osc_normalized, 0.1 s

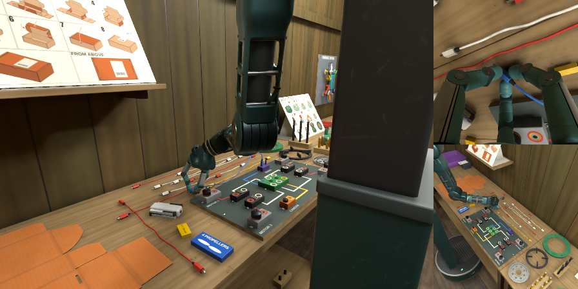R 439 -131 19, 28 18 -94, -79 -52 -33, 12, tips 0 -14 151, 12 7 151, -12 7 151. Base. Camera -155 391 396, 65 -71 -27, -75 -67 -3

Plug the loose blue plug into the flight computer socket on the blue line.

[0.000, 0.002, 0.045, 0.000, 0.000, 0.000, 1.00, 0.000, 0.007, 0.000, -0.007, -0.007, 0.000, 0.007, -0.007, -0.001, 0.000, 0.000, 0.000]
